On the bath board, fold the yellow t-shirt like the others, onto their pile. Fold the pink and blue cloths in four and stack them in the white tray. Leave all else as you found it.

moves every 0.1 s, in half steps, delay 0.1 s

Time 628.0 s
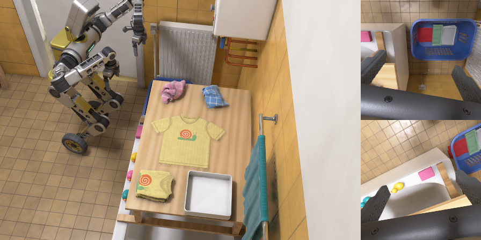C551 R417881619500600500534500594110e361838575 L451878690500600500534500594110e442835761

hold
R500496500 L500496500
R500488500e500488500 L500488500e500488500
R500474500e500472500 L500474500e500472500
R500462500e500460500 L500462500e500460500
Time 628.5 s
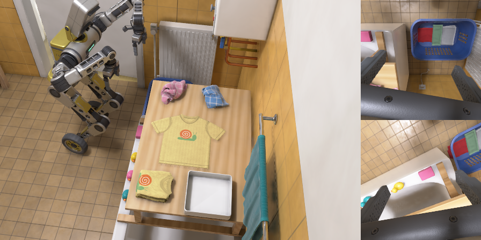C551 R417878619500600500534500594110e361835575 L451875690500600500534500594110e441832761

R500452500e500456500 L500452500e500456500
R500446500e500454502 L500448500e498454498
R500452500e500456502 L500452500e498456500
R500458500e500460500 L500458500e500460500
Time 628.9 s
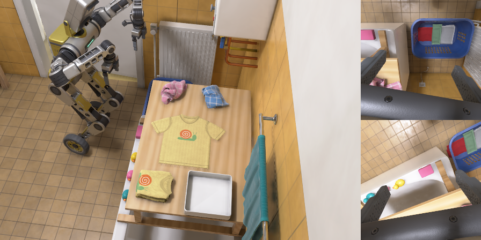C551 R417867619500600500534500594110e361826576 L451865690500600500534500594110e441822761

R500460500e500460500 L500460500e500460500
R500462500e500460500 L500462500e500460500
R500460500e500460500 L500460500e500460500
R500460500e500460500 L500460500e500460500
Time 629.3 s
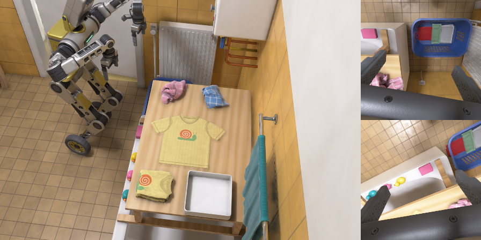C551 R417859619500600500534500594110e361817576 L451856690500600500534500594110e441813761

R500462500e500462500 L500462500e502462500
R500464500e500462498 L500462500e502462500
R500462500e500460500 L500460500e500460500
R500460500e500460500 L500460500e500460500
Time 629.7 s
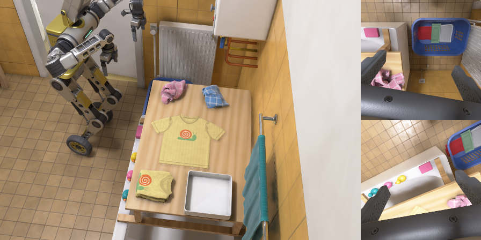C551 R417850619500600500534500594110e361809576 L451847690500600500534500594110e441805761

R500460500e500460500 L500462500e500460500
R500460500e500460500 L500462500e500460500
R500466500e500462498 L500466500e500462502
R500478500e500468498 L500476500e502468502
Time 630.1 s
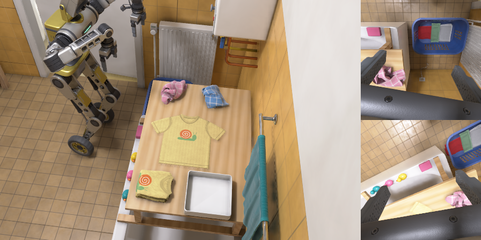C551 R417842619500600500534500594110e361800575 L451839690500600500534500594110e441796761

R500492500
hold
hold
hold
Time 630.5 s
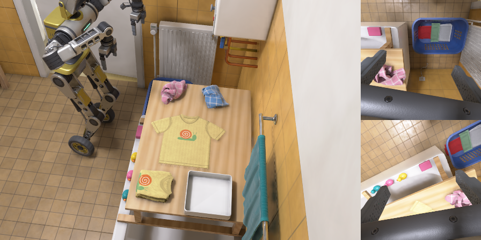C551 R417841619500600500534500594110e361798575 L451838690500600500534500594110e442795761

hold
hold
B501500496
B501500489
B502500481
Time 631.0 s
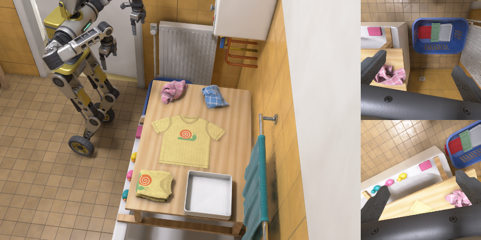C551 R416841619500600500535500594110e359798575 L451838689500600500534500594110e443795759

B503500473
B505500466
R500500498 L500500498 B506500459
B506500452
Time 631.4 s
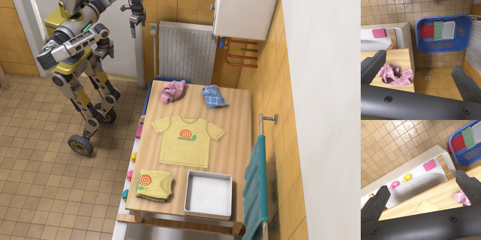C551 R410841612500600500544500590110e349798574 L452838678500600500544500590110e450795749

B507499445
R498500500 B508499439
L500500498 B509499434
B509500430
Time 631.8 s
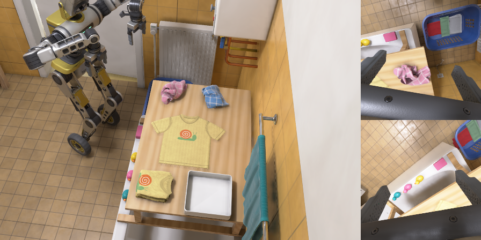C551 R399841602500600500557500582110e331798574 L450838661500600500557500582110e461795729

R498498500 B509500426
B510499422
B510499419
B510499417
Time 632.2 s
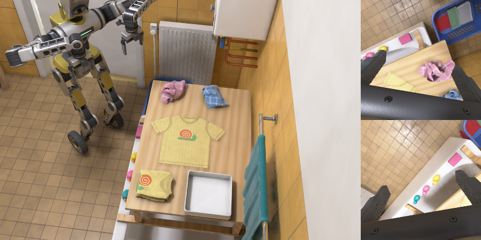C551 R378841591500600500576500565110e307798580 L443838635500600500576500565110e470794701

B511499416
B511499416
B511499416
B511499416
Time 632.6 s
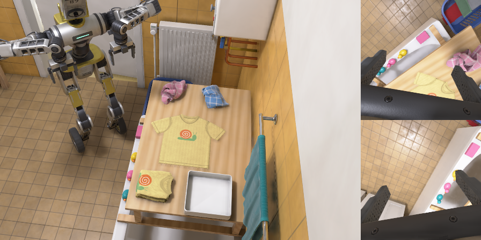C551 R358841585500600500588500547110e284798592 L431838614500600500588500547110e472795669

B510500418
B510500421
B510499424
B509499427
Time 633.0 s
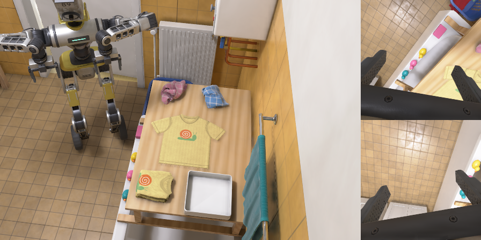C551 R333841585500600500598500521110e266798609 L411838593500600500598500521110e466794639

B508499432
B508500438
B508500443
B507500449
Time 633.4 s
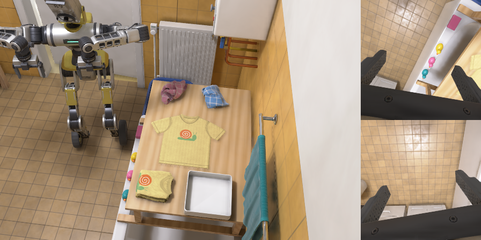C551 R317841588500600500600500504110e254798625 L395838583500600500600500504110e456794616

B506500456
R502500500 B505500463
L502500500 B504500470
L502500500 B502499477
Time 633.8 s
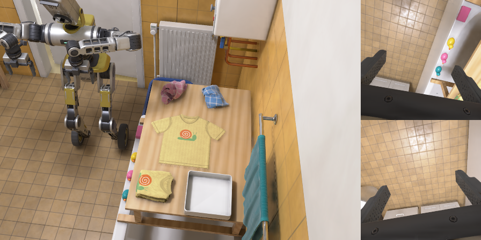C551 R305841592500600500600500491110e249798636 L382838577500600500600500491110e448794603

B501499485
R500500500 L502500502
L502500500 B505501499
B513501501
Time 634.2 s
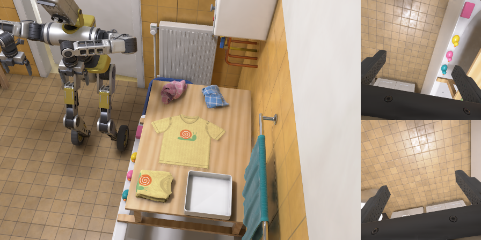C551 R303841594500600500599500488110e248798638 L379838576500600500599500488110e447795600

B524500500
B535500500
B544500500
B552500500
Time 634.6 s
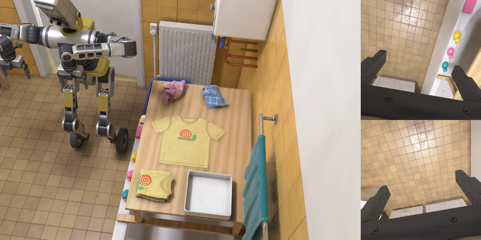C551 R302841582500600500599500488110e246798624 L378838565500600500599500488110e445795587

B558500500
B564500500
B567500500
B568500500
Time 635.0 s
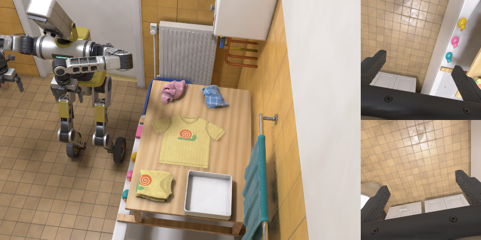C551 R298841553500600500599500488110e243798598 L375838536500600500599500488110e442795560

B567500500
B566500500
B562500500
B556500500
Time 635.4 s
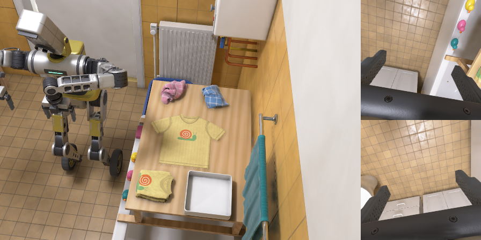C551 R295841528500600500599500488110e240798570 L372838511500600500599500488110e438795532

B549500500
B541500500
B531500500
B521500500
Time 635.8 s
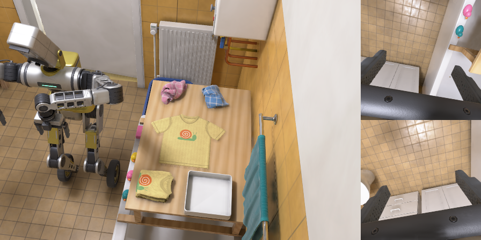C551 R293841508500600500599500488110e237798551 L370838490500600500599500488110e436795514

B510500500
B503500503
B501500511
B504500521
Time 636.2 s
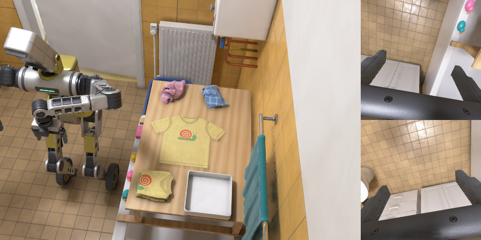C551 R293841504500600500599500489110e238798547 L370838487500600500599500489110e437795512

R502500498 B507500532
L502500498 B509500541
B511500550
B513500558
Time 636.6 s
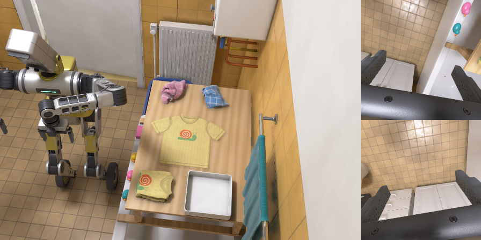C551 R301841495500600500600500499110e243798531 L380838486500600500600500499110e445795520

R502500498 B514501565
L502502500 B515501570
B515501575
B516501578
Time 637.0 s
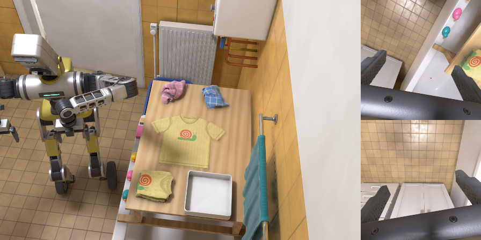C551 R321841481500600500598500519110e256798503 L399838488500600500598500519110e457795534

B517502581
B517502582
B517501581
B516501578
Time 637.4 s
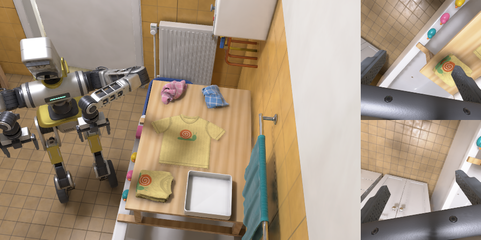C551 R347841470500600500591500542110e279798475 L421838495500600500591500542110e466795554

B515501575
B515501571
B514501566
B512501559
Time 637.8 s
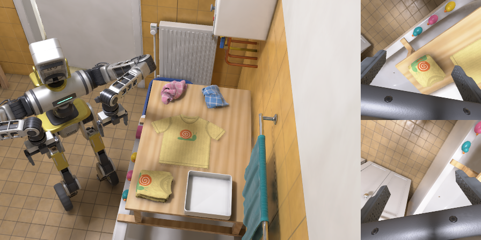C551 R375841465500600500578500562110e305798456 L441838507500600500578500563110e470795573

B510500551
B509500542
L498500498 B507500533
R498500498 B505500523
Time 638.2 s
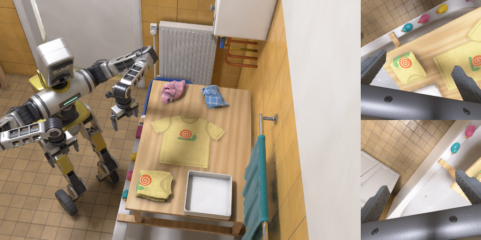C551 R389841465500600500570500571110e322798447 L450838515500600500570500572110e471795584

B502500512
L498498498 B501500504
R498500500 B500500501
L500500500 B501500502
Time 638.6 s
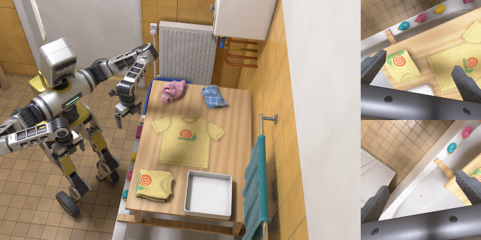C551 R393841465500600500567500574110e325798446 L452838517500600500567500574110e471795586

B501500504
B501500506
B501500508
B502500509
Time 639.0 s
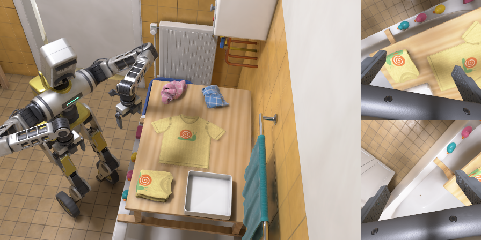C551 R394841465500600500567500575110e327798445 L453838518500600500567500575110e471795588

B502500510
B503500512
B503500513
B503500514
